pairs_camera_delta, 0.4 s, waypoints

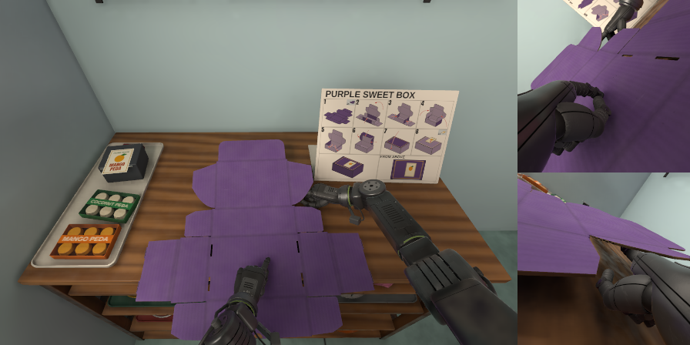R 154 109 781, -45 56 69, -78 -62 -1, 2, tips 28 66 80, 24 126 74, 4 33 54, -8 31 50, -18 32 46. L 1 277 618, 9 40 91, -22 90 -37, 0, tips 27 -66 79, 25 -96 101, 5 -34 54, -8 -31 50, -18 -31 46. Base. Camera 1471, 0 -69 -72

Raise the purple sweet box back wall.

R: position x=+1 y=+0 z=+0 rotation rx=-0.1 ry=+0.0 rz=+0.0 grip=-1 thumb thumb_x=+1 thumb_y=+0 thumb_z=-1 index index_x=-1 index_y=-2 index_z=+2 middle middle_x=+0 middle_y=-1 middle_z=+1 ring ring_x=+0 ring_y=-1 ring_z=+0 little little_x=+0 little_y=+0 little_z=+0 | L: position x=+0 y=+6 z=+6 rotation rx=-0.8 ry=-0.3 rz=+0.3 thumb thumb_x=+0 thumb_y=+0 thumb_z=+1 index index_x=+0 index_y=+8 index_z=+3 middle middle_x=+0 middle_y=+1 middle_z=+1 ring ring_x=+0 ring_y=+0 ring_z=+0 little little_x=+1 little_y=+0 little_z=+0 | base forward=+0 left=+0 turn_left=+0.0
